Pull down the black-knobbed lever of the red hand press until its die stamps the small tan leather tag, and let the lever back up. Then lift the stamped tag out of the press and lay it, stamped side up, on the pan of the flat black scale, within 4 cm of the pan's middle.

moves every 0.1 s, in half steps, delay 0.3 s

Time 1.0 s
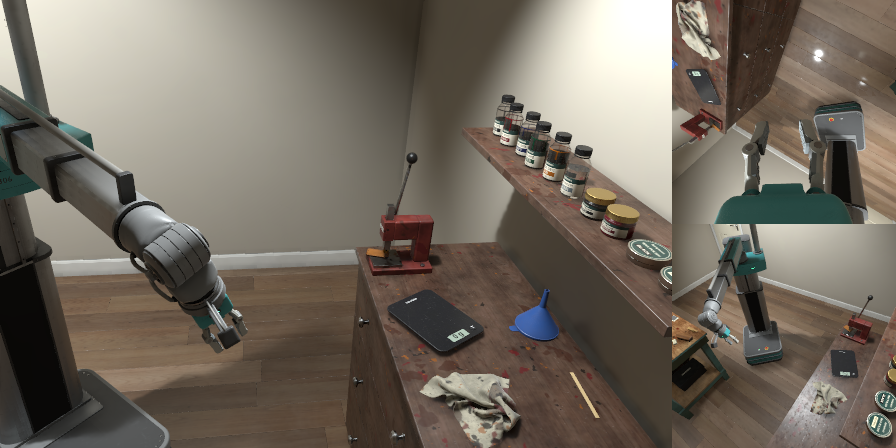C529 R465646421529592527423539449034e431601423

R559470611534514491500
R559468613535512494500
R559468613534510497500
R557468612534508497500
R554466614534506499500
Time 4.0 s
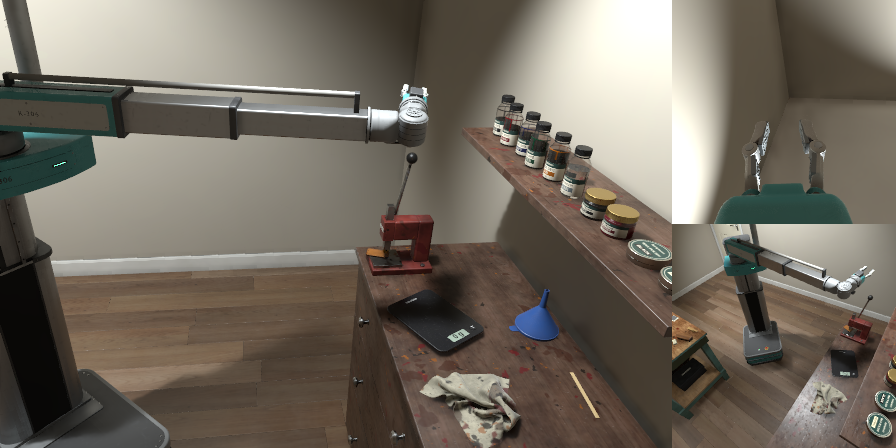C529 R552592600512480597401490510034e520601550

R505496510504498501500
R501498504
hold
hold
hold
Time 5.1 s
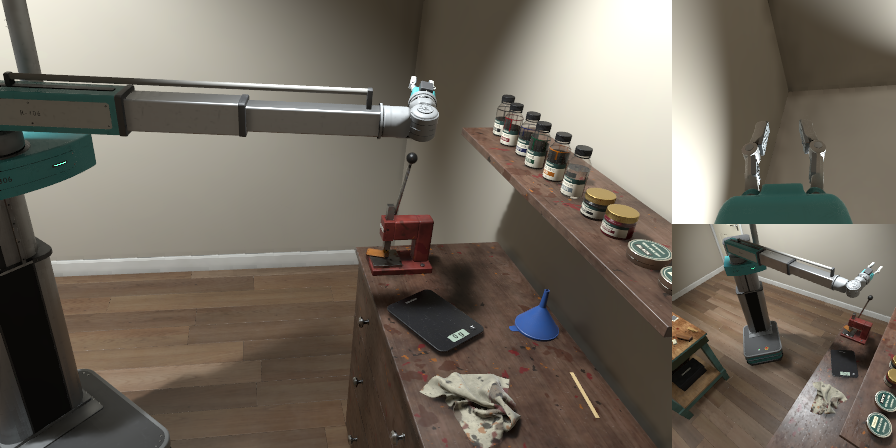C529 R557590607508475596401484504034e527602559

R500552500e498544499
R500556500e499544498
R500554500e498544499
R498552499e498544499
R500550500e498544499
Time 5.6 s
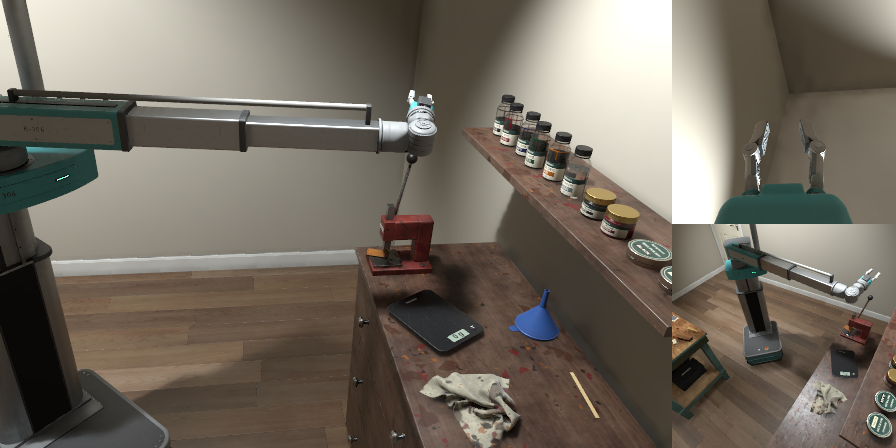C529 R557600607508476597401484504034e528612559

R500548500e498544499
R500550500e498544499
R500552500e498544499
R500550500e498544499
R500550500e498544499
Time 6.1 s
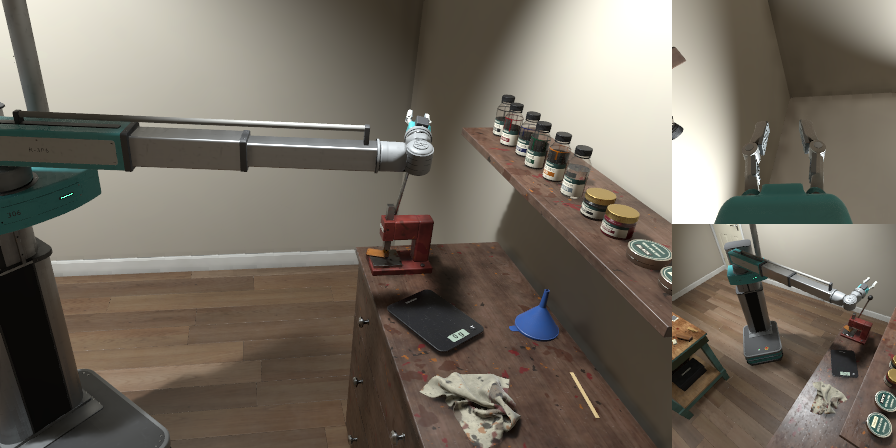C529 R557613607508477597401484505034e528625558

R498550499e498544501
R498550499e498544501
R500548500e498544501
R500550500e500544500
R499550502e498544501
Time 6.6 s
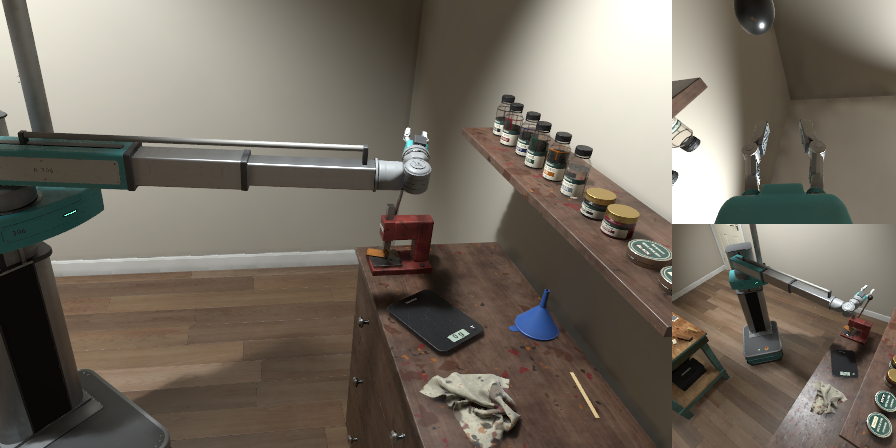C529 R557626607508477597401484505034e528637558

R499550502e498544501
R500548500e498544499
R500550500e498544499
R500550500e498544499
R500550500e498544499
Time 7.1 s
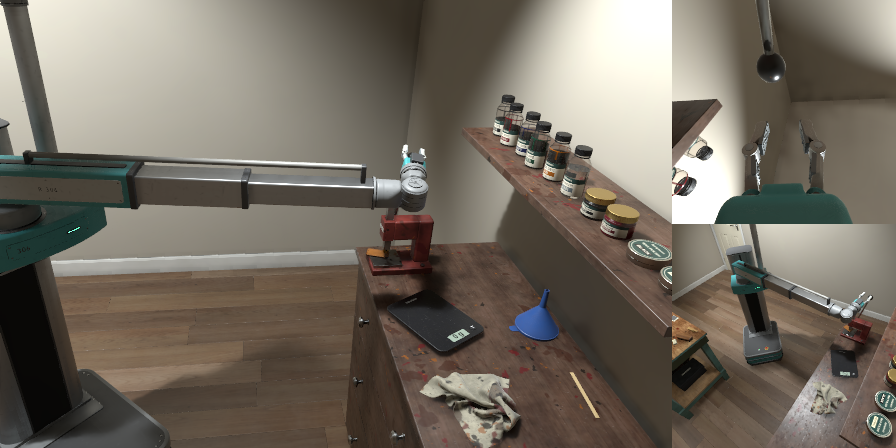C529 R557638607508477597401484505034e527650558

R500546500e498544499
R498540499e498544501
R498532499e498538501
R500520500e498524501
R500508500e500510500
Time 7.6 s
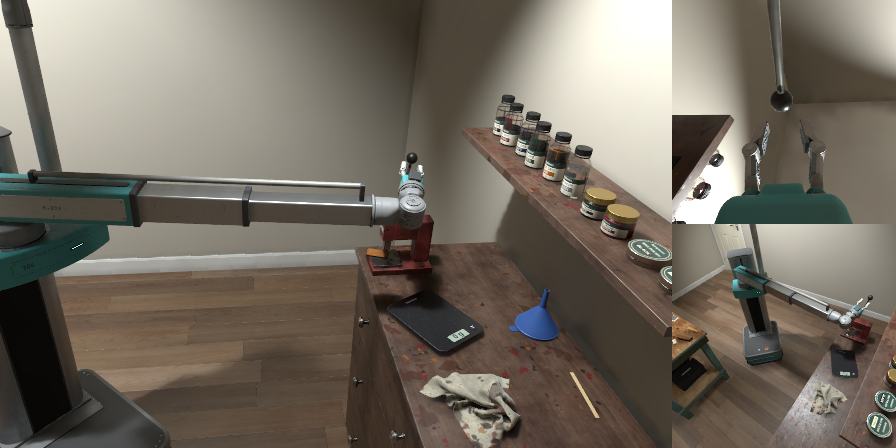C529 R557651607508476597401484505034e528662558

hold
hold
R501502519
R501504538498500501500
R503504555
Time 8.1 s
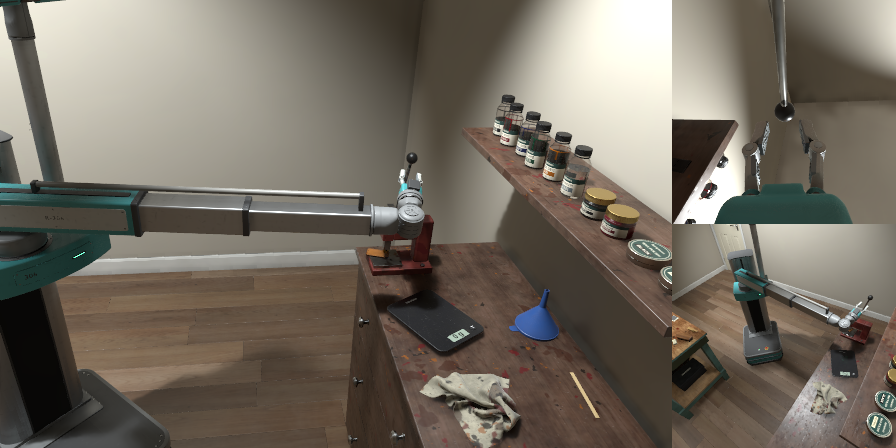C529 R557656607508475596401484504034e527668559

R505502560496502501500
R504502551
R501500538500500500500
R491498518
R477496506503500497500
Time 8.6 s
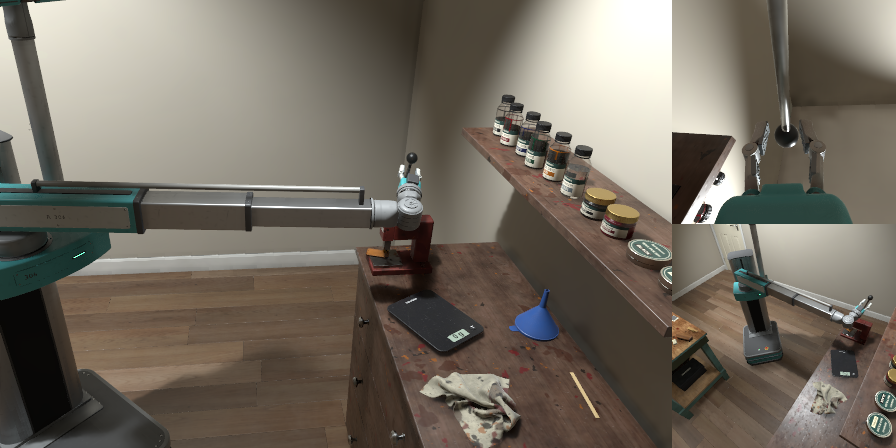C529 R557656619509477597402483505034e528668568

R467494499501502490500
R462496495499504481500
R456500493498506472500
R448500493495508467500
R445504494493508467500
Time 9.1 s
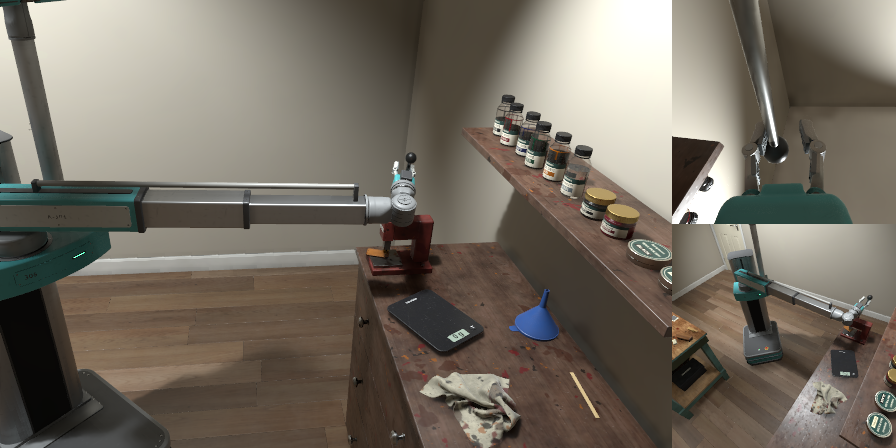C529 R553656622509475597401488506034e524668572

R445508494491508466500
R448512493489506468500
R450516494486506469500
R450520494484506468500
R452522494484504470500
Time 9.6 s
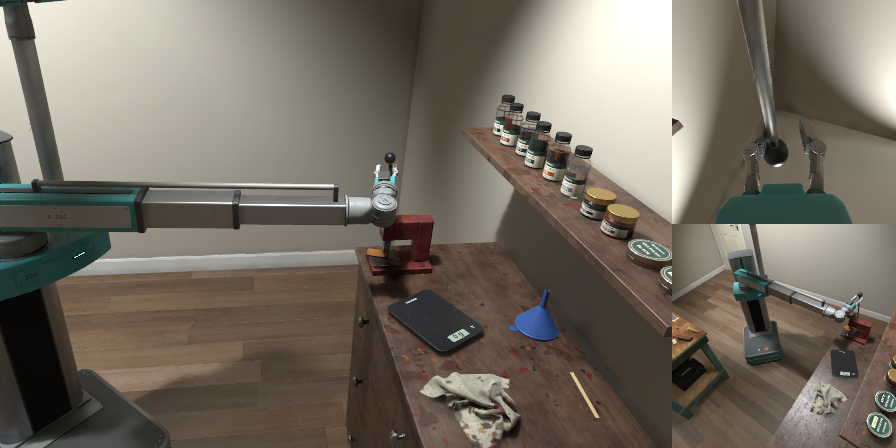C529 R539657620509478597403519513035e511668570

R456524495482502470500
R458526494480502469500
R460528495479502471500
R464530494479500473500
R468530495479500473500
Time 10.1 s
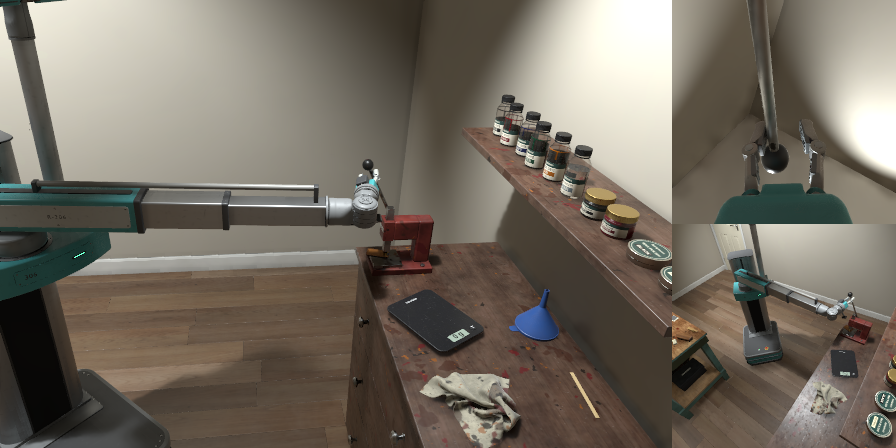C529 R527663619509490599413547513035e499668568

R470532495477500472500
R473532494477498472500
R474532495477496472500
R478532496479494473500
R480530496479494473500
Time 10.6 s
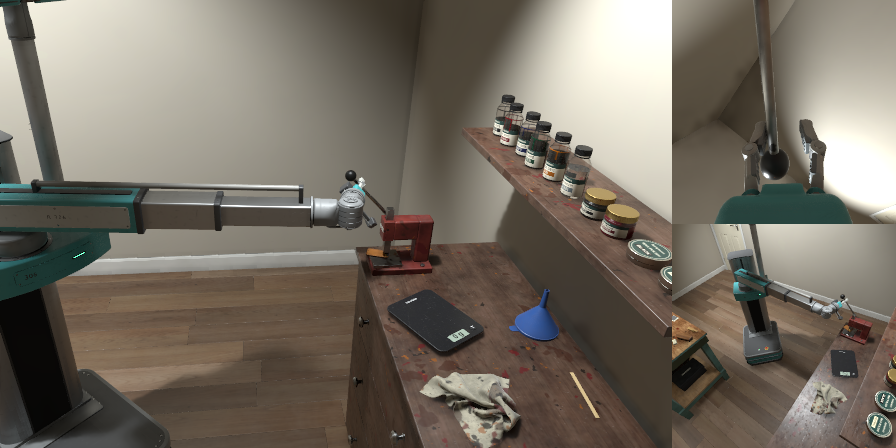C529 R518671617510507599429570502034e489668566

R483528495480496475500
R487524496483496480500
R490520497486494483500
R492516498487494486500
R492516498487496488500
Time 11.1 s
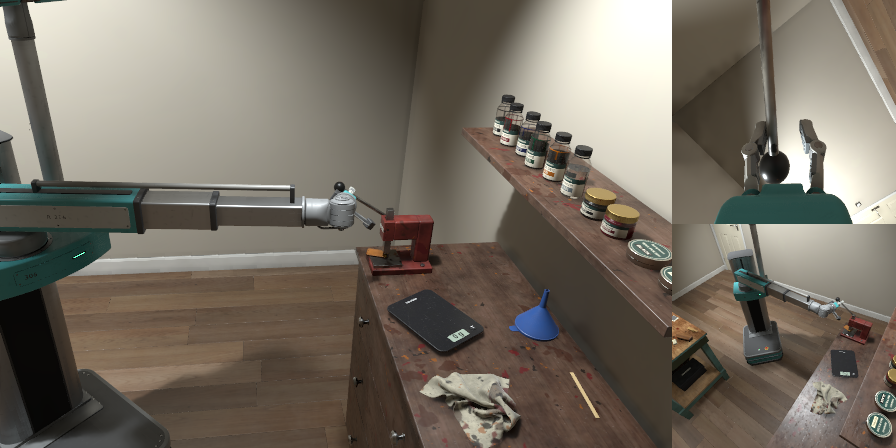C529 R512679615509523597448584485034e483668566

R492516498487496488500
R494514498491496489500
R496512499492496491500
R498508499495498494500
hold
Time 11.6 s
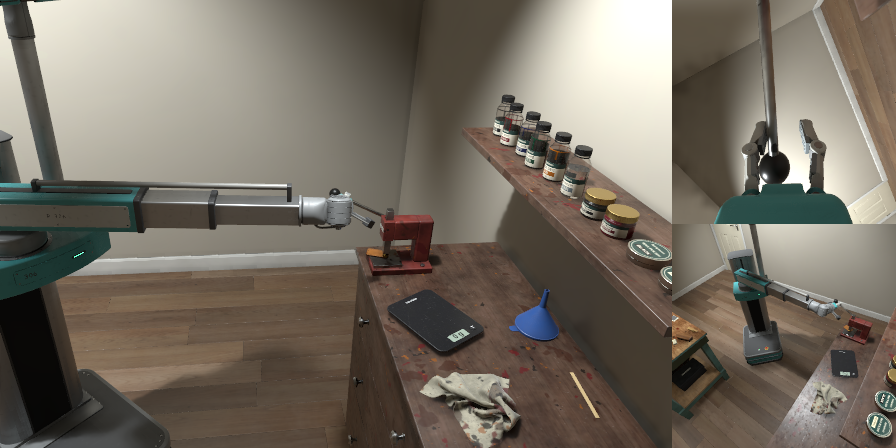C529 R510683615509533594460588473035e481667566

hold
R498506499497498497500
R496510499493496494500
R496512499492496493500
R496512499493498494500
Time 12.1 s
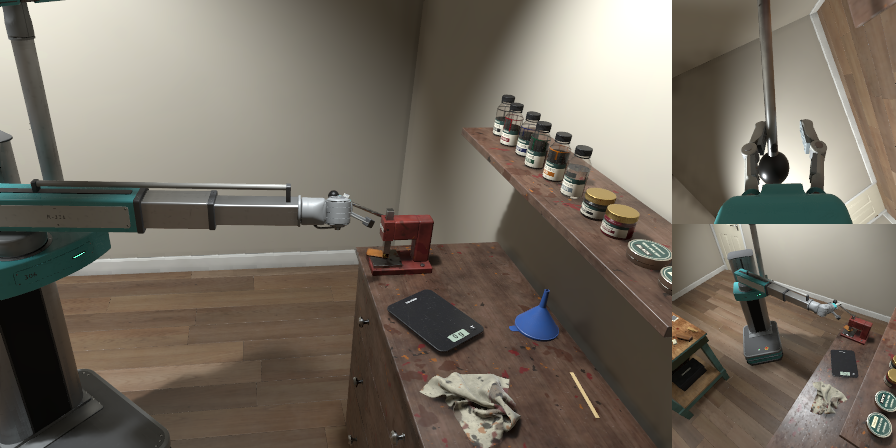C529 R510685614509535593464589470035e481668566

R496510499495498496500
hold
hold
R496508501496500499505
hold
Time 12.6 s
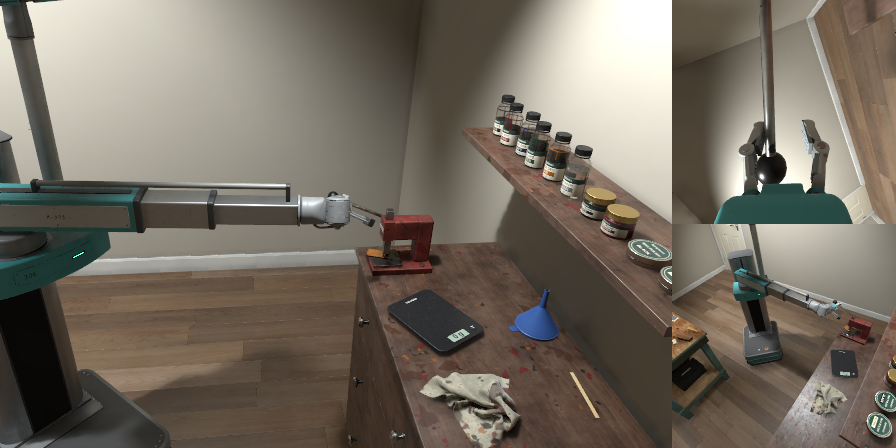C529 R510686614509538592469589466039e481668567

hold
R498502501501500504500
R499496502504502507500
R503490503509504513500
R507482504513506518500
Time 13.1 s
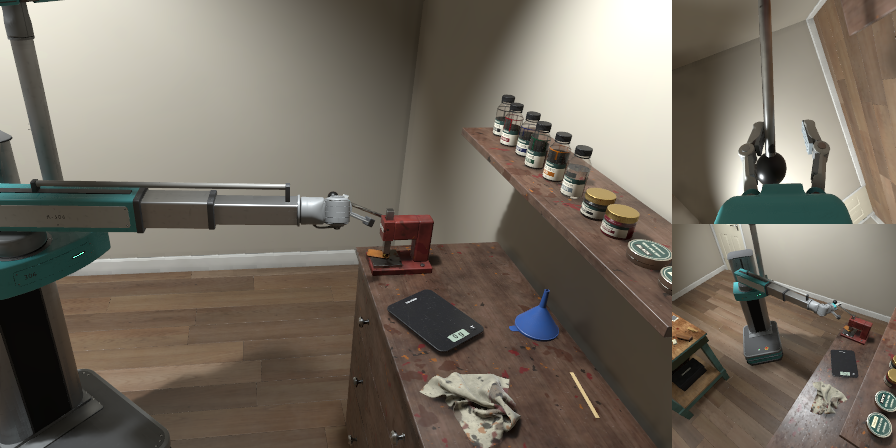C529 R510686614509538592469589467039e481668567

R511474505518508524500
R515468506521508527500
R517464505523508528500
R519464506525508530500
R519464506523506530510
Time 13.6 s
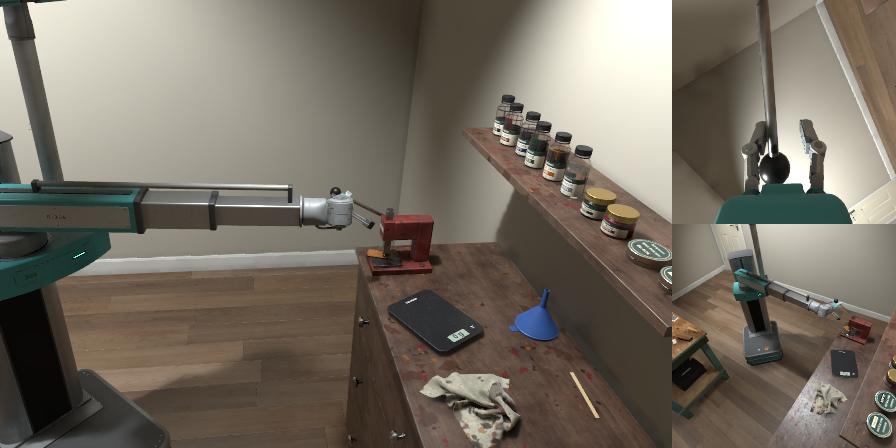C529 R511681615508528596454586479035e482668566

R522466504523506530500
R526464505523504530500
R528464504525504530492
R530464505525502530500
R532464505523500530500
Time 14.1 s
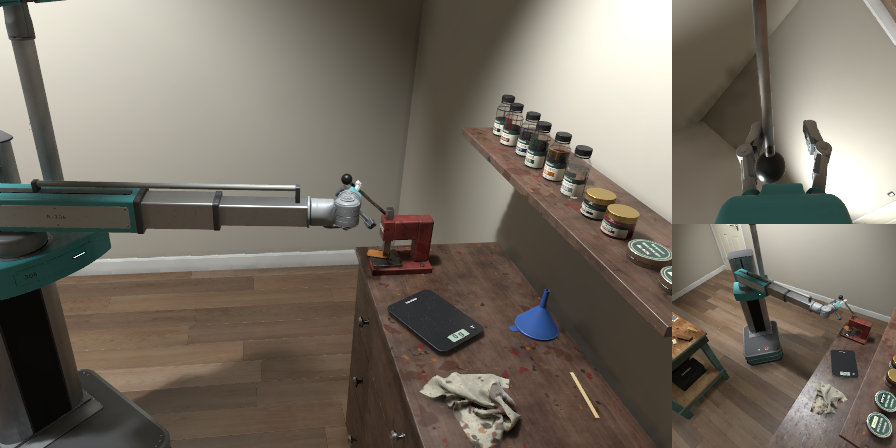C529 R517673617509510599432573499045e487668566

R536466506522498531500
R539468509522498531500
R541470508520498531500
R544472507520496533500
R548474508520496533500
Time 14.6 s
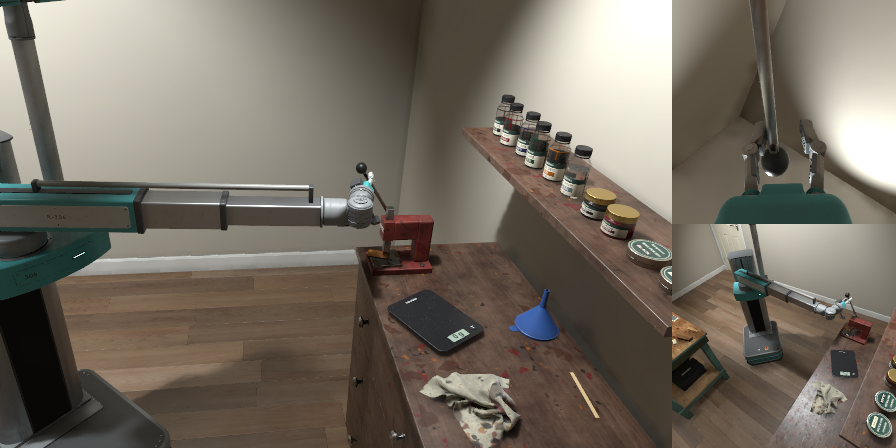C529 R526664618509493599414550511035e495668567

R550476506518494532500
R552480507515494534500
R552482507513492535500
R552488507510492536500
R553490505508492536500
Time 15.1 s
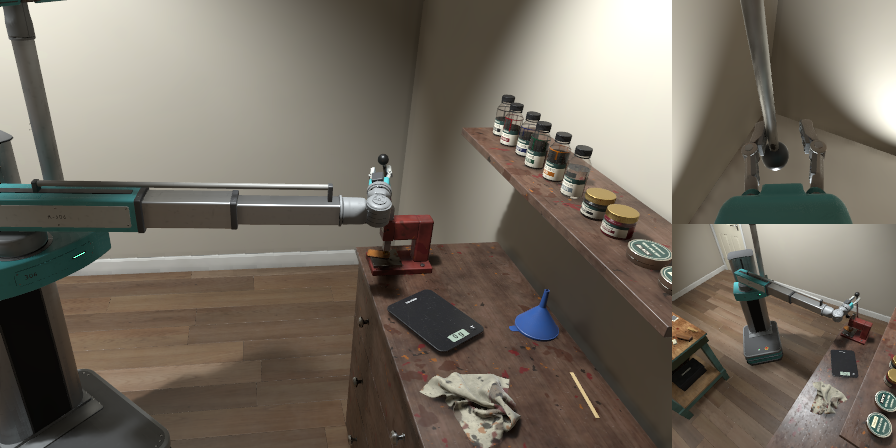C529 R538658621509480598403522513035e508668570

R546494505506494531500
R540496505503494526500
R530498503501496519500
R525500501500498513500
hold
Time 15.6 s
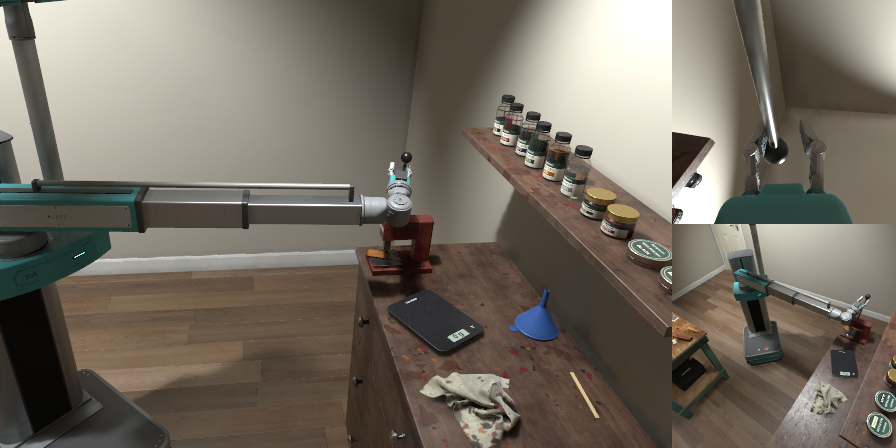C529 R552656622509476597401491507035e521668572

hold
hold
R500498500
hold
hold
R499500483500500500520
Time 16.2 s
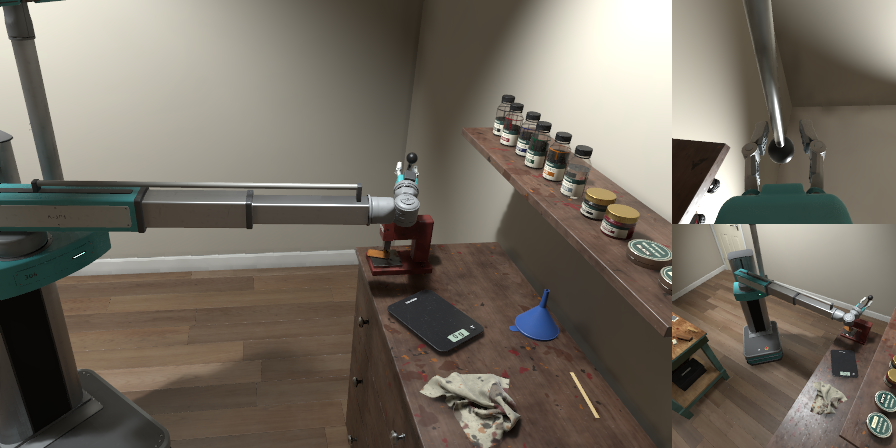C529 R556656623509476597402483505034e526668572

R496502463498500499500
R487518446487502494500
R476538441474504488500
R459558442464504481500
R445570446455504476500
R436576456452504473500
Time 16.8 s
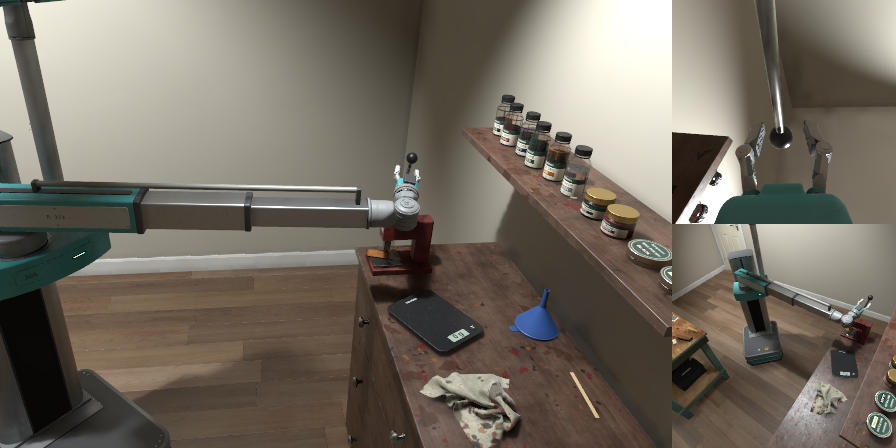C529 R555658616509480597401485507047e525668566

R435574464452502473500
R439572474452500471500
R443570481452498471500
R447568489452496471500
R454564495452494471500
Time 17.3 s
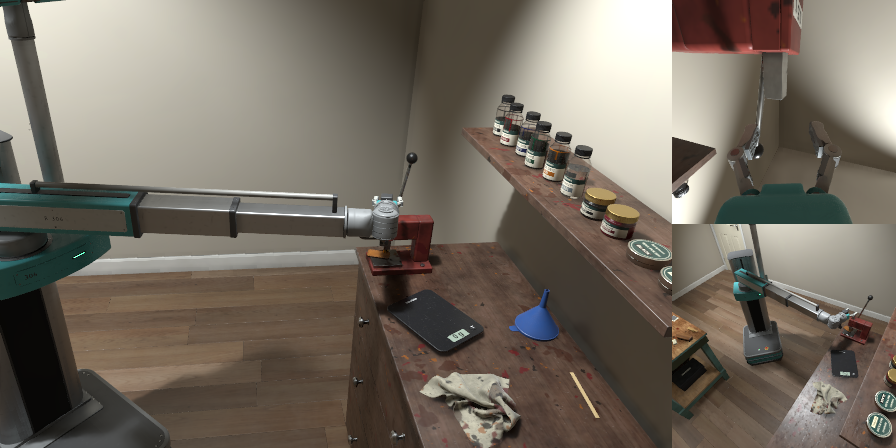C529 R540676603513516598401511511054e509668554

R462560501452492471500
R467556505454492472500
R474550509454490472500
R480546513454488472500
R487540517454488472500
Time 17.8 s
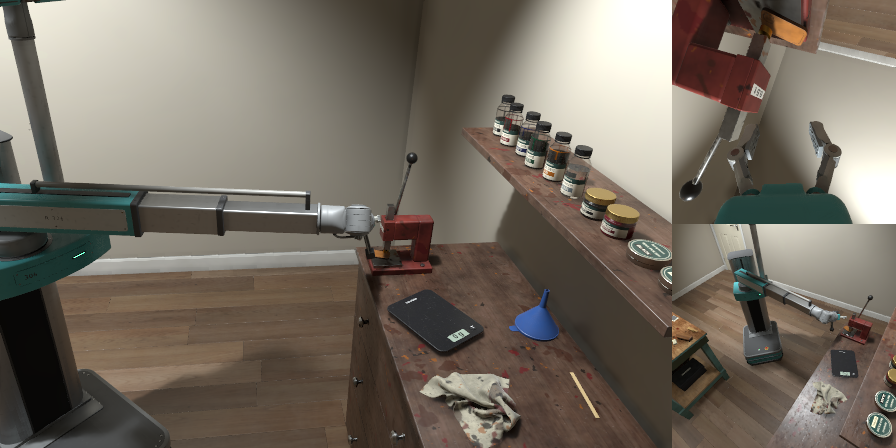C529 R527693600519552583408540496054e493668558

R492534519454486472500
R498530520453484474500
R504526522453484474500
R510520522455484474500
R512514522455482476500
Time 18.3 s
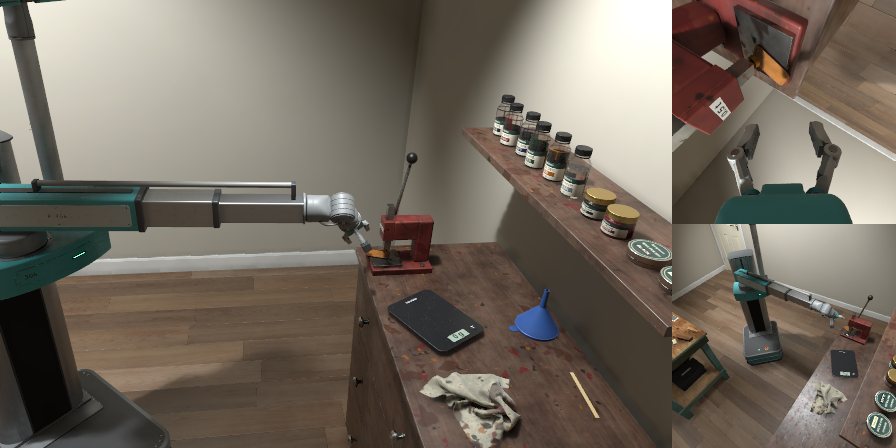C529 R522705604529576558424555466054e483668572

R517510522455480476500
R521504521455480476500
R524498519454480478500
R524494517454480478500
R527490514454480478500
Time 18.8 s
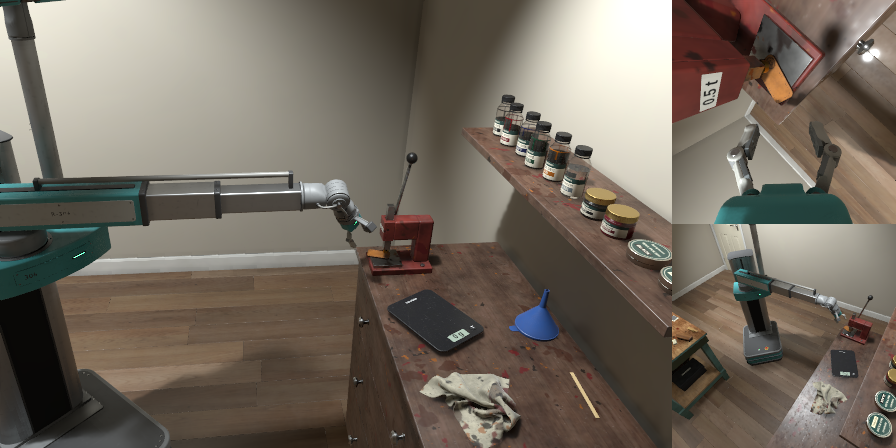C529 R525710610541586529446549432054e480668590

R526484512454480480500
R525484507459480484500
R520484504467484486500
R515484498472488490500
R511488499479490492500
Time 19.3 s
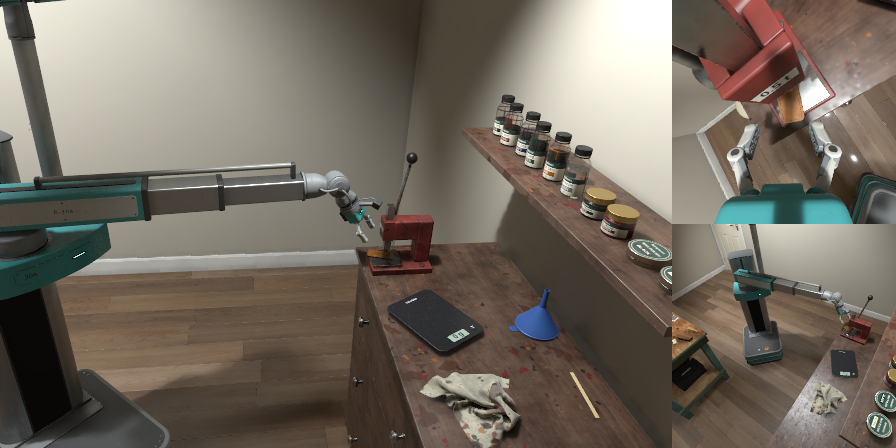C529 R532708614556583501469522408054e481668606

R508490500487494494500
R504494499490496497500
hold
R500498500
hold
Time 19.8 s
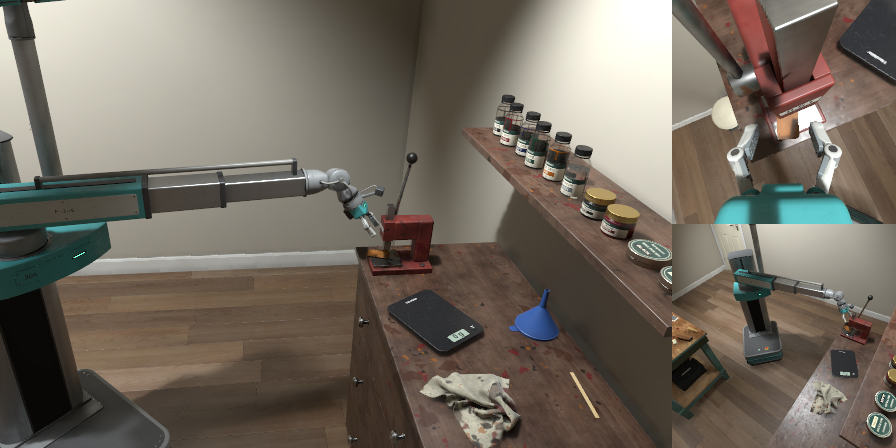C529 R536705614564576489481502402054e481668611

hold
R500504500
R500516500e500516500
R500532500e500532500
R500548500e502542501
R500554500e504546499
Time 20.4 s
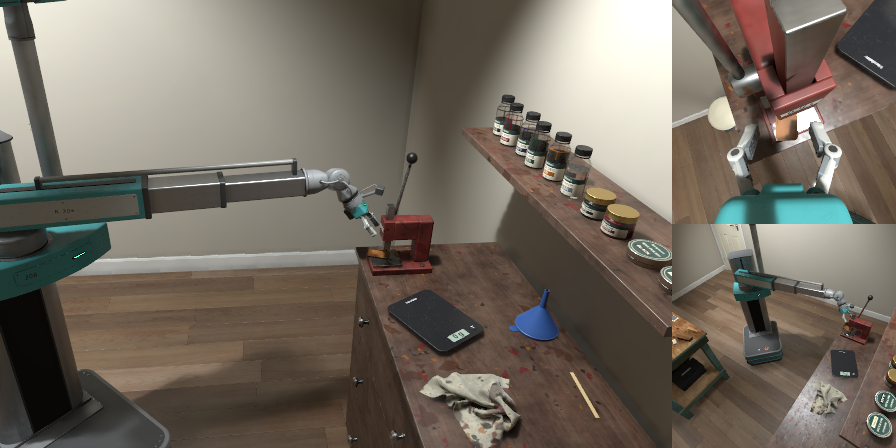C529 R536705614564576488482500402054e481668612

R500554500e504544499
R500550500e500544500
R500538500e496542501
R500520500e496524501
hold
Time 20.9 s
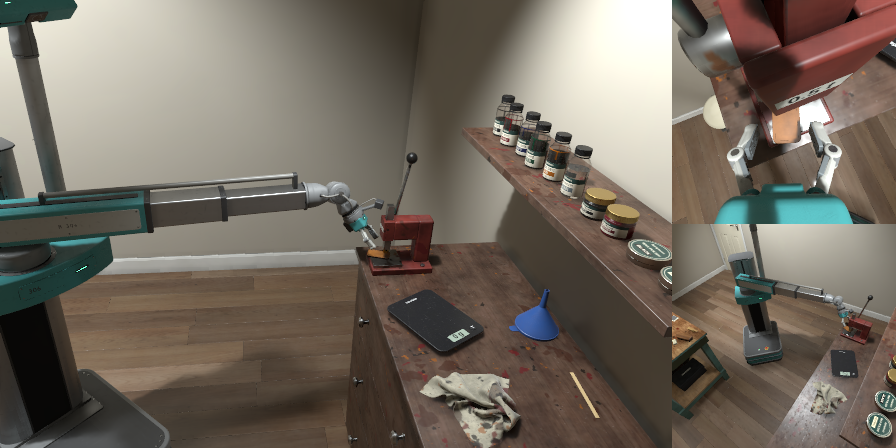C529 R536718614563577488482500402054e481679612

hold
hold
hold
hold
R501502498499500502500
R503506497501500504500
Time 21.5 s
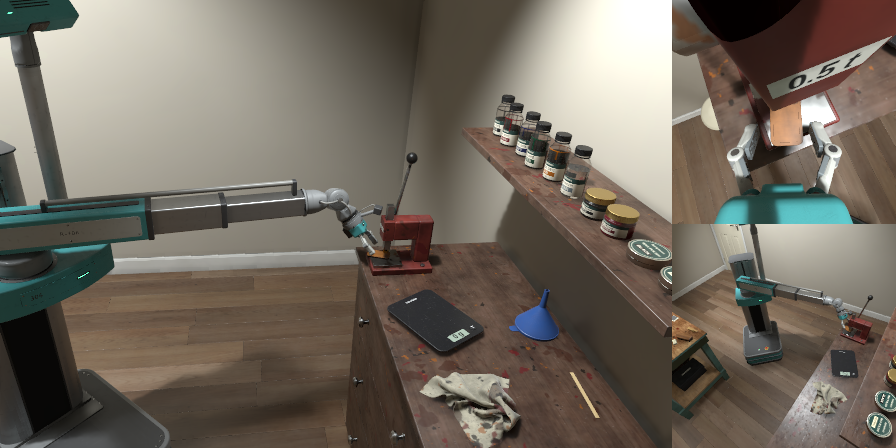C529 R536721614564576488482500402054e481684612

R505508497502500507500
R505508497502500507500
R502508499502500507500
R499508498502500509500
R498508499502500509500
R500508500502500507500
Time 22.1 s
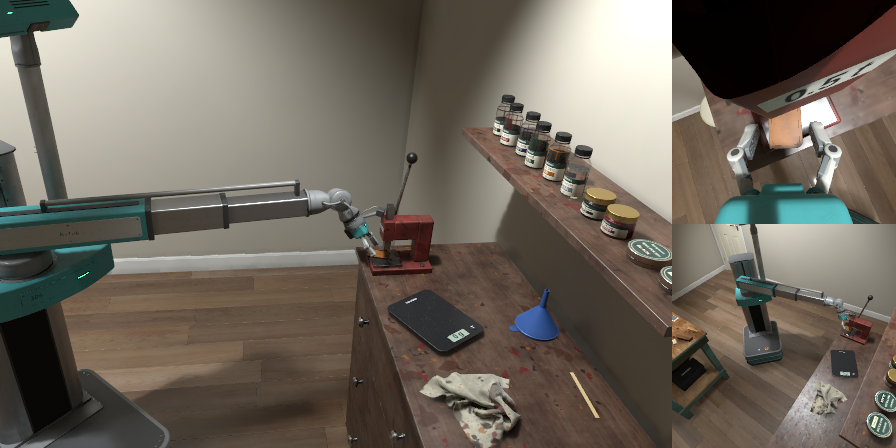C529 R537723614561579489482500402054e483684611

R500508500500500506500
R500506500500500506500
R500504500501500504500
hold
R500500500
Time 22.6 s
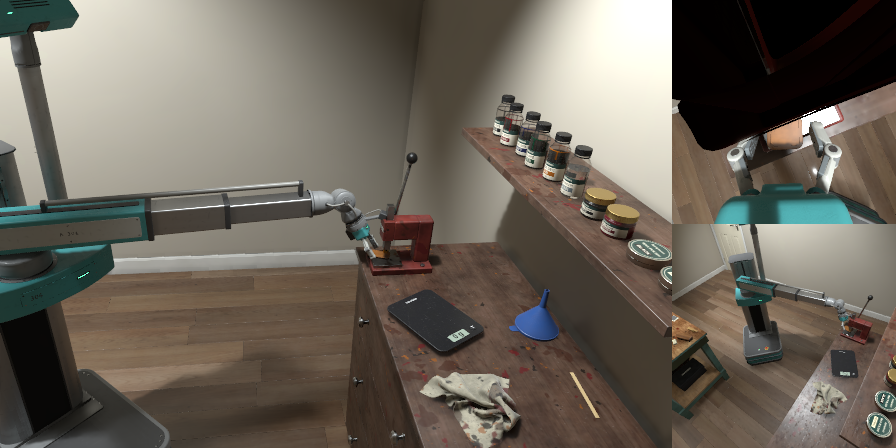C529 R537725614555583490482500402054e486684610

hold
hold
hold
hold
hold
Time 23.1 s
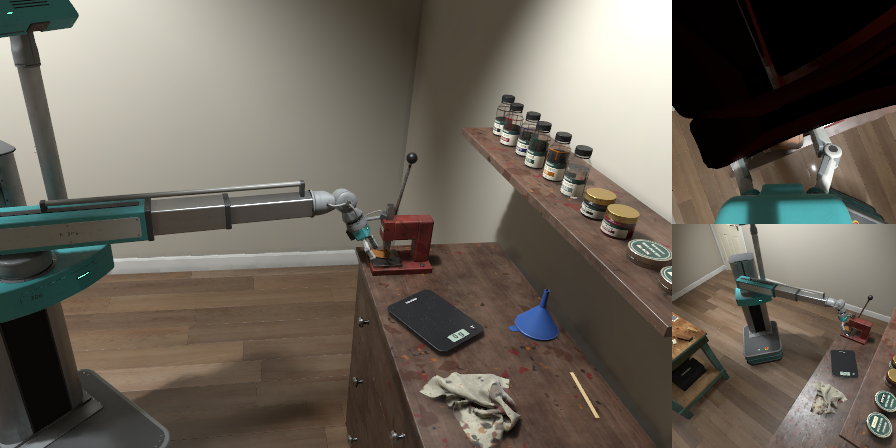C529 R537725614554584490482500402055e487684610

R500498500501502498477
R498496499
R498496499499500496500
hold
R499498498
R501500496500500500500
R501500496
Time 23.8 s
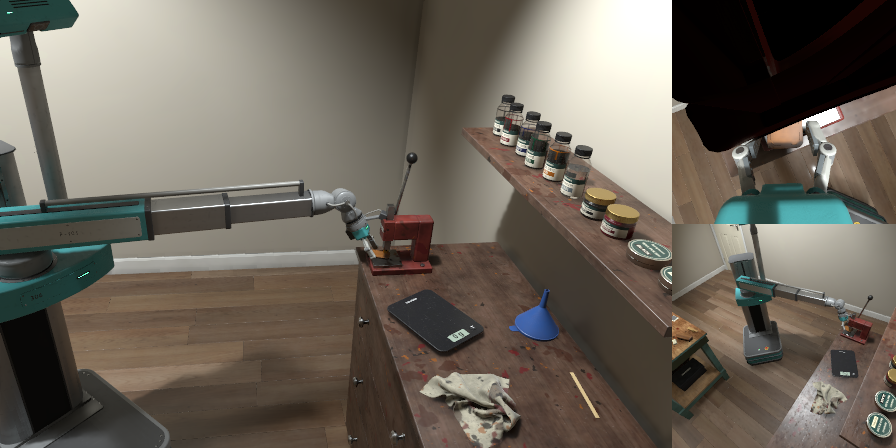C529 R536725614555583490482500402045e486684611

R500500500499500498500
R500496500499500496490
R498494501500500494500
R494492500498500493500
R487494502498500493500
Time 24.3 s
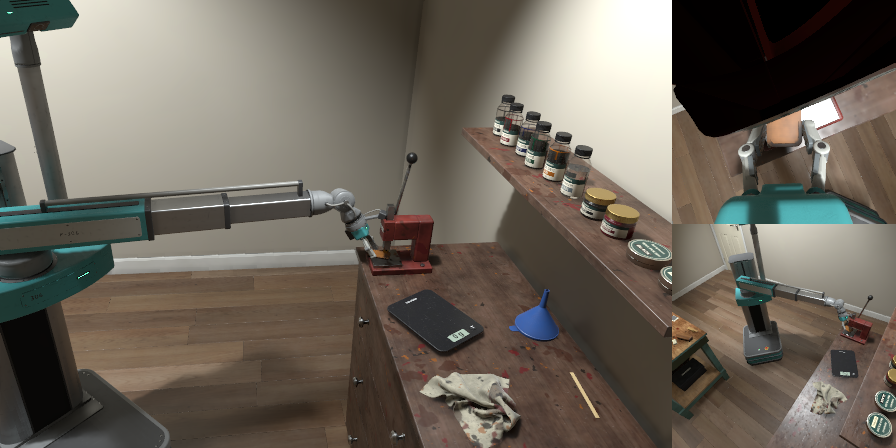C529 R536724614556582490482500402039e485684611

R477496506
R467496505499500498500
R460492501497500495500
R460490493498500491500
R469488472499500489500
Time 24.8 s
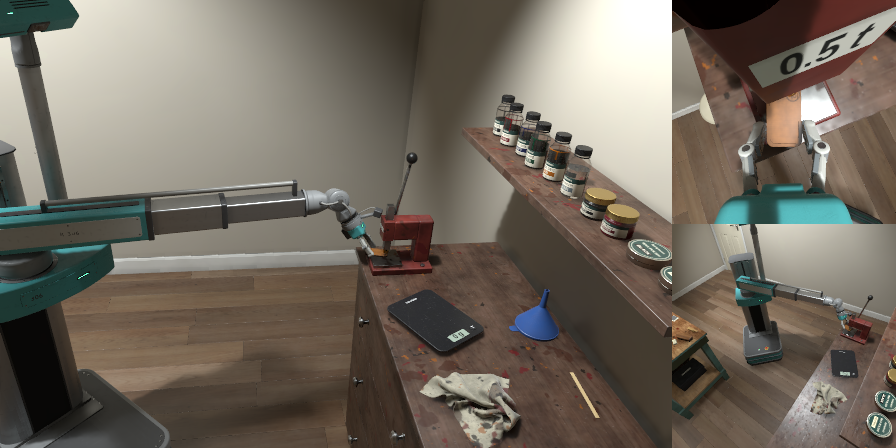C529 R534723614560579489482500402039e480684611

R479486450499502489500
R495488432499502489500
R510488422498502491500
R528490410498502493500
R538494407497502495500
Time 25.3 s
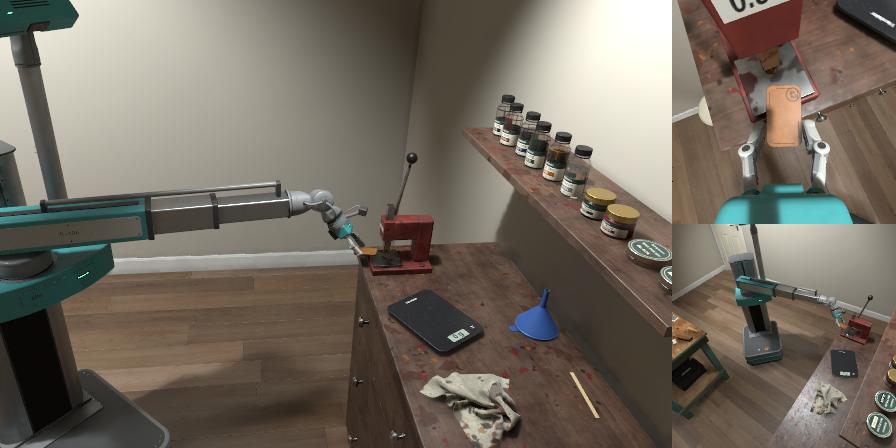C529 R525720609566574487481500402039e469684607

R545496409
R551498413
R556502414
R558504415501502504500
R561506420502502507500
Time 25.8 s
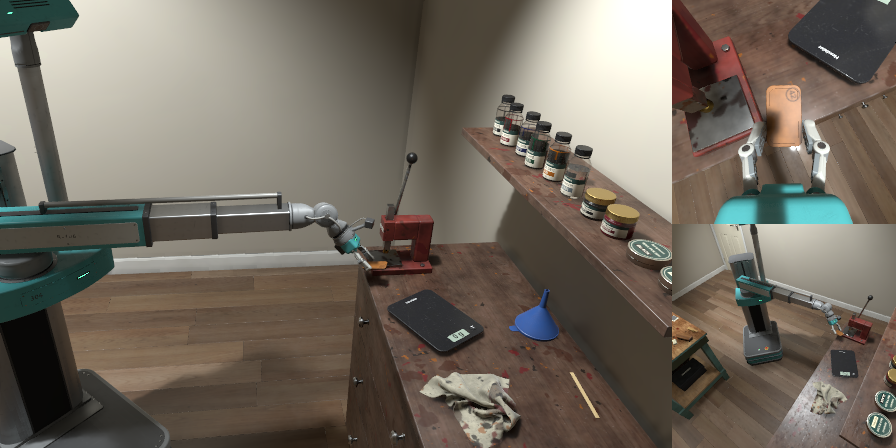C529 R532718585570570486480500402039e474684587

R564508423502500507500
R568512424502500509500
R567514428503502511500
R562512439502502513500
R552512451502500513500
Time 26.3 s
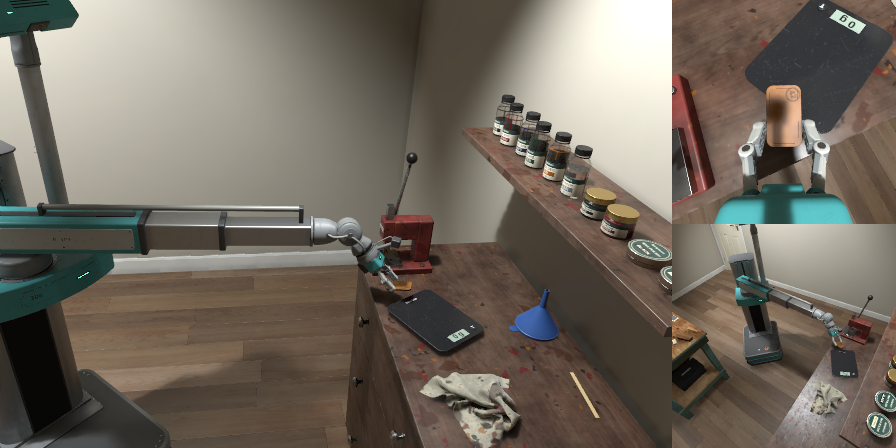C529 R549720563567573486479500402039e491684567

R542510462501500511500
R533510472502500509500
R522506481
R514504489501500504500
hold
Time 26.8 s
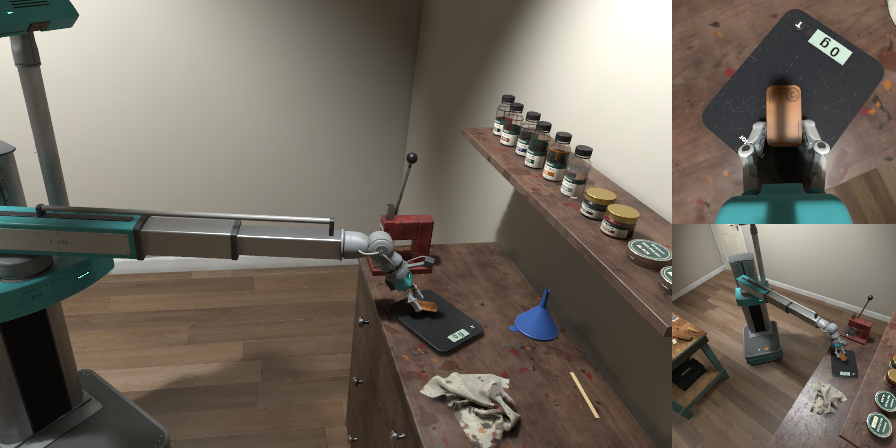C529 R565723547559580487479500402039e511684553

hold
hold
hold
hold
R500500500
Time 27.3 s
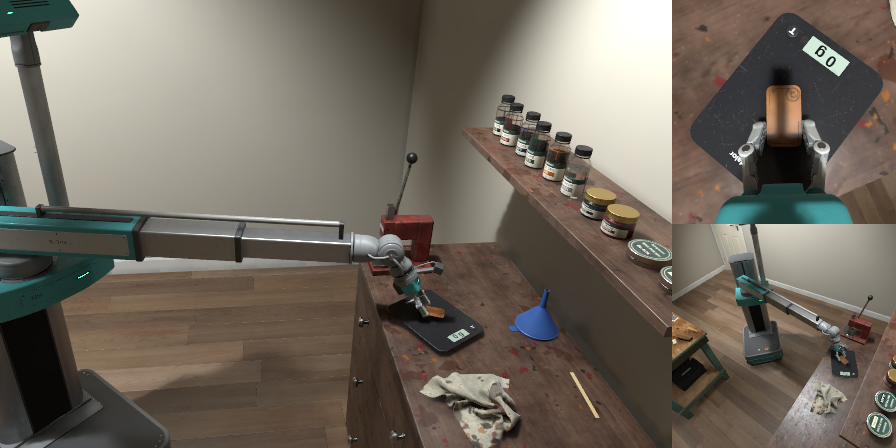C529 R568724545556582488479500402039e516684550

R500502500
R500504500
R500504500
R500504500
R500508500
R500510500
R500508500
R500508500
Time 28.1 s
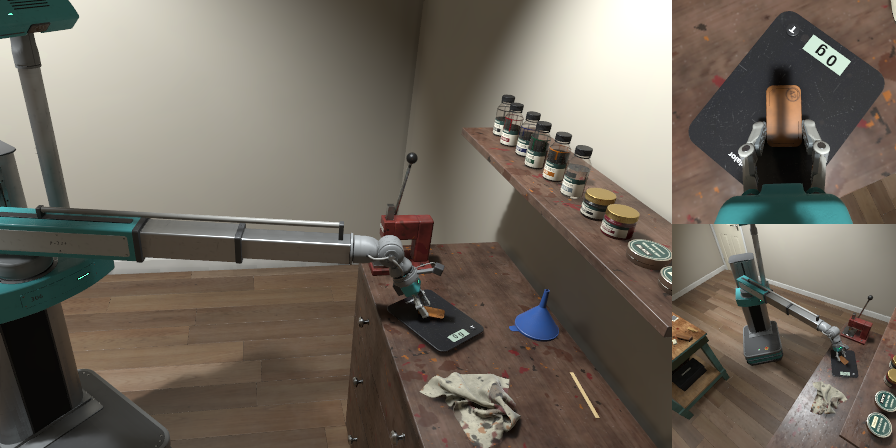C529 R568725545556582488479500402039e516685550

R500510500
R500510500
R500500500e500498500
hold
hold
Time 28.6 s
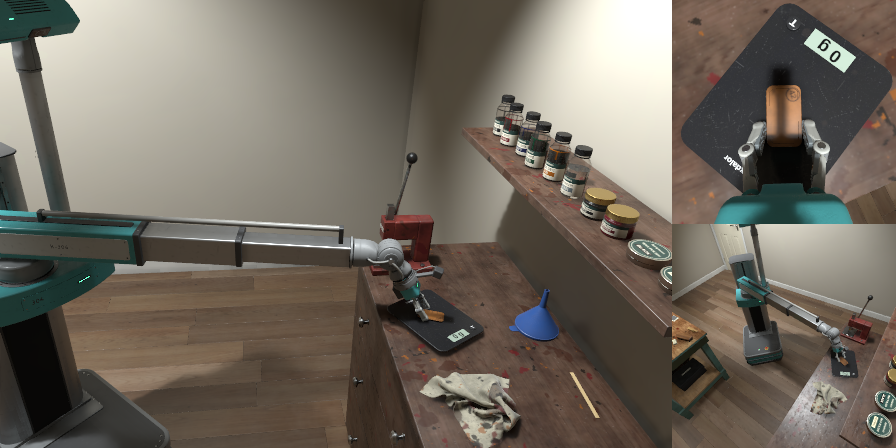C529 R568728545556582488479500402039e516688550

hold
hold
R500500500500500500517
hold
hold
